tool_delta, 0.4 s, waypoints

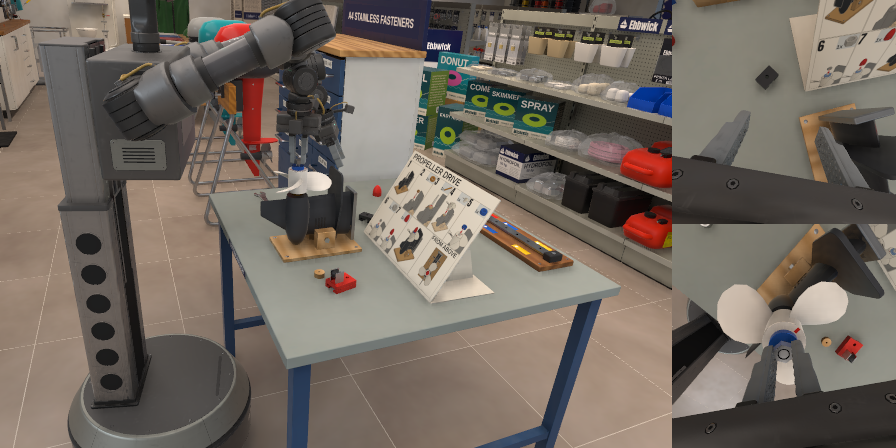R -80 401 1303, 0 100 0, 98 0 -17, 18. L 39 456 1496, 42 91 -3, -7 0 -100, 72. Base. Camera 676, 2 41 91, 100 -6 0

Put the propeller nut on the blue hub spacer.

R500501501500500615483 L500500500 B500500500
